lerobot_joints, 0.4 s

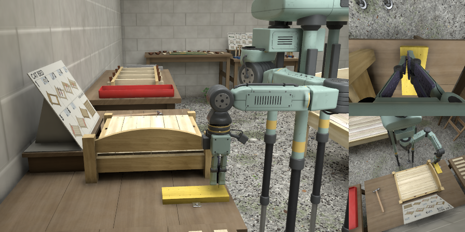R joints -118 88 90 119 -88 -91 -1, 451 362 47, 0 0 -100, 0 100 0, 2. Torso joints 602. Base. Camera 645 1261 489, -7 -96 -26, -100 8 -1
{"j1.pos": -117.7, "j2.pos": 87.8, "j3.pos": 90.0, "j4.pos": 118.9, "j5.pos": -88.2, "j6.pos": -90.9, "j7.pos": -1.1, "grip.pos": 1, "t1.pos": 602.1, "forward.pos": 0.0, "left.pos": 0.0, "turn_left.pos": 0.0}

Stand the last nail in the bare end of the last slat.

{"j1.pos": -116.5, "j2.pos": 91.7, "j3.pos": 81.9, "j4.pos": 118.8, "j5.pos": -95.6, "j6.pos": -96.2, "j7.pos": -2.7, "grip.pos": 0, "t1.pos": 602.1, "forward.pos": 0.0, "left.pos": 0.0, "turn_left.pos": 0.0}
